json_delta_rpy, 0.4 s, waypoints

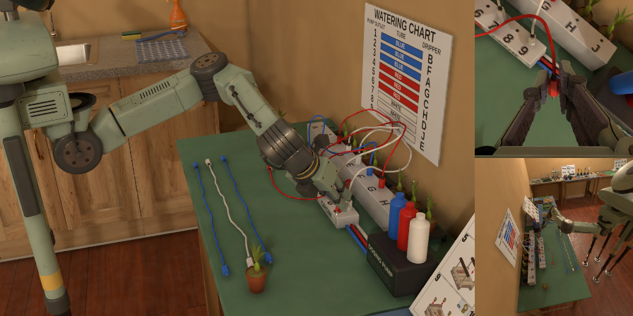R 708 -366 119, 63 15 -76, 44 -88 19, 13. Base. Camera 133 -1215 720, 34 83 -44, 91 -41 -6

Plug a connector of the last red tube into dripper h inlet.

{"arm": {"position": {"x": 10.0, "y": 11.0, "z": 2.0}, "rotation": {"roll": 7.6, "pitch": -12.3, "yaw": -10.8}, "grip": 0.00}}
